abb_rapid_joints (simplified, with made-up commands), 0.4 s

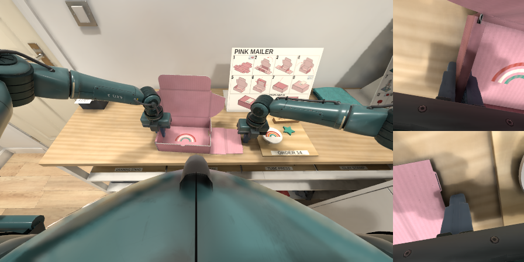R joints 72 44 -99 91 75 -69 55, 462 -225 832, 0 0 -100, -5 -100 0, 0. L joints 92 27 -126 86 -85 55 -127, 485 159 849, 1 0 -100, -7 -100 0, 9. Torso joints 453. Base. Head 0 53. Camera 101 0 1373, 61 0 -79, 0 -100 0
T_ROB_R: MoveAbsJ [71.7,43.8,-99.0,91.5,75.1,-69.1,54.7], v10, fine, tool0;
T_ROB_R: g_MoveTo 0.0;
T_ROB_L: MoveAbsJ [92.1,26.9,-126.4,86.0,-85.2,54.6,-126.8], v10, fine, tool0;
T_ROB_L: g_MoveTo 9.2;
Set_torso [453.2];
Set_base [0.0,0.0,0.0];
Set_head [-0.1,52.8];

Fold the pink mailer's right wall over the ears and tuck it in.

T_ROB_R: MoveAbsJ [71.5,41.7,-98.9,90.0,75.3,-68.9,55.3], v30, fine, tool0;
T_ROB_R: g_MoveTo 0.5;
T_ROB_L: MoveAbsJ [91.1,26.6,-126.5,85.1,-85.1,54.2,-127.6], v20, fine, tool0;
T_ROB_L: g_MoveTo 6.4;
Set_torso [452.0];
Set_base [0.1,0.0,0.0];
Set_head [-0.2,52.7];
